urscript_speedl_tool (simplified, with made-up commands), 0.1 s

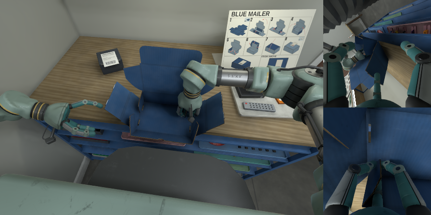R 112 552 354, 3 100 5, -83 -1 56, 2, tips 0 -9 147, 6 6 146, -6 6 147. L -256 489 272, 88 48 1, -48 88 3, 116, tips 0 68 147, 56 -32 148, -56 -32 148. Base. Head 7 55. Camera 1430, 0 82 57, 100 0 0

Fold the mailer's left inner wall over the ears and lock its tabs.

right: speedl(in_tool([0.000, 0.000, 0.000, 0.00, 0.00, 0.00]), a=5)
right: rq_move(255)
right: set_thumb([0.000, 0.000, 0.000])
right: set_index([0.000, 0.000, 0.000])
right: set_middle([0.000, 0.000, 0.000])
left: speedl(in_tool([-0.005, 0.067, 0.034, 0.10, -0.17, -0.17]), a=5)
left: rq_move(51)
left: set_thumb([0.000, 0.066, -0.016])
left: set_index([0.101, -0.059, -0.007])
left: set_middle([-0.096, -0.059, -0.008])
set_base([0.000, 0.000, 0.00])
set_head([0.00, 0.00])
